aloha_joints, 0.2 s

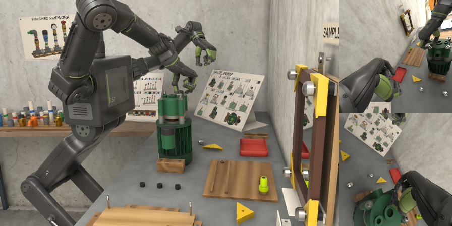R joints 140 20 -116 120 100 -38 51, 363 46 258, -1 0 -100, 66 75 0, 2, tips 17 35 105, 19 59 108, 6 45 63, -10 42 56, -22 41 51. L joints 114 86 -79 114 118 -75 4, 372 296 337, 0 -26 -97, -82 55 -15, 8, tips 18 -30 106, 18 -64 108, 6 -44 74, -10 -40 66, -22 -39 60. Torso joints 325. Base. Camera 724 -1033 487, -36 90 -25, 93 36 -5
[1.996, 1.506, -1.380, 1.997, 2.067, -1.312, 0.070, 0.09, 0.018, -0.030, 0.106, 0.018, -0.064, 0.108, 0.006, -0.044, 0.074, -0.010, -0.040, 0.066, -0.022, -0.039, 0.060, 2.440, 0.349, -2.025, 2.095, 1.753, -0.655, 0.892, 0.02, 0.017, 0.035, 0.105, 0.019, 0.059, 0.108, 0.006, 0.045, 0.063, -0.010, 0.042, 0.056, -0.022, 0.041, 0.051, 0.325, 0.000, 0.000, 0.000]

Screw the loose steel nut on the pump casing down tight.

[1.997, 1.506, -1.380, 1.997, 2.067, -1.313, 0.071, 0.09, 0.018, -0.030, 0.107, 0.018, -0.064, 0.108, 0.006, -0.044, 0.074, -0.010, -0.040, 0.066, -0.021, -0.039, 0.060, 2.574, 0.206, -2.064, 2.124, 1.670, -0.774, 1.442, 0.00, 0.018, 0.039, 0.103, 0.020, 0.050, 0.103, 0.006, 0.044, 0.064, -0.010, 0.042, 0.056, -0.021, 0.041, 0.051, 0.325, 0.000, 0.000, 0.000]
